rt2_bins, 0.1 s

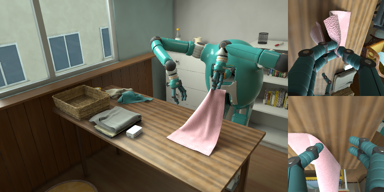R 439 -142 904, 1 34 -94, -100 -1 -1, 50, tips 0 -34 146, 12 33 147, -12 33 147. L 453 101 1050, 42 1 -91, 91 6 42, 0, tips 0 11 146, 12 -6 146, -12 -6 146. Base. Camera 1603 653 1557, -66 -64 -40, -67 74 -6

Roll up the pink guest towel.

0 128 128 128 128 128 128 152 128 128 128 128 128 128 128 128 128 130 128 129 123 129 139 255 128 128 128 128 128 128 128 128 128 128 128 128
